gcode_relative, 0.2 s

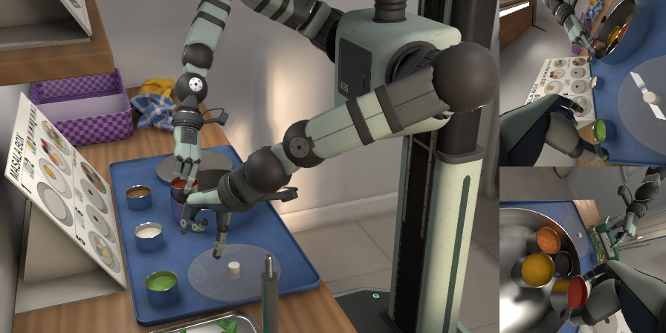R 509 -15 89, 29 -4 -96, 12 99 -1, 35, tips 13 6 104, 13 70 106, 5 38 53, -9 36 47. L 537 250 117, 34 2 -94, -47 87 -15, 47, tips 12 2 105, 12 -80 105, 5 -36 63, -8 -34 55. Base. Camera 690 1056 655, -26 -86 -44, -95 31 -4

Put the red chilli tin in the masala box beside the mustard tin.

T1 G91 G1 X-0.4 Y-0.1 Z-9.7 A0.0 B0.0 C0.0 S19.6
T2 G91 G1 X0.0 Y0.0 Z0.0 A0.0 B0.0 C0.0 S47.1
